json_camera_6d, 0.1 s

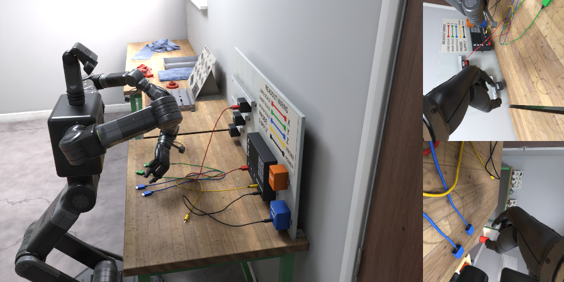R -247 147 1589, -67 74 -6, 48 37 -79, 20, tips 15 22 124, 15 71 125, 6 43 75, -10 40 66, -22 39 60. L -204 -164 1949, 64 46 62, -50 -37 78, 19, tips 15 -23 125, 15 -70 126, 7 -44 74, -10 -40 66, -22 -39 59. Base. Camera 908, -3 -90 -44
{"right": {"position": [-0.247, 0.147, 1.589], "rotation": [0.567, 0.557, 0.607, 0.484, 0.371, -0.793], "gripper": 0.020, "thumb": [0.015, 0.022, 0.124], "index": [0.015, 0.071, 0.125], "middle": [0.006, 0.043, 0.075], "ring": [-0.010, 0.040, 0.066], "little": [-0.022, 0.039, 0.060]}, "left": {"position": [-0.204, -0.164, 1.949], "rotation": [-0.591, 0.807, 0.007, -0.498, -0.371, 0.784], "gripper": 0.019, "thumb": [0.015, -0.023, 0.125], "index": [0.015, -0.070, 0.126], "middle": [0.007, -0.044, 0.074], "ring": [-0.010, -0.040, 0.066], "little": [-0.022, -0.039, 0.059]}, "base": [0.000, 0.000, 0.000]}

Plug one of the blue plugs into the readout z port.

{"right": {"position": [-0.251, 0.149, 1.591], "rotation": [0.568, 0.562, 0.602, 0.467, 0.383, -0.797], "gripper": 0.020, "thumb": [0.015, 0.022, 0.124], "index": [0.015, 0.071, 0.125], "middle": [0.006, 0.043, 0.075], "ring": [-0.010, 0.040, 0.066], "little": [-0.021, 0.039, 0.060]}, "left": {"position": [-0.204, -0.163, 1.950], "rotation": [-0.591, 0.807, 0.008, -0.498, -0.373, 0.783], "gripper": 0.019, "thumb": [0.015, -0.024, 0.125], "index": [0.014, -0.070, 0.126], "middle": [0.007, -0.043, 0.074], "ring": [-0.010, -0.040, 0.066], "little": [-0.021, -0.039, 0.059]}, "base": [0.000, 0.000, 0.000]}
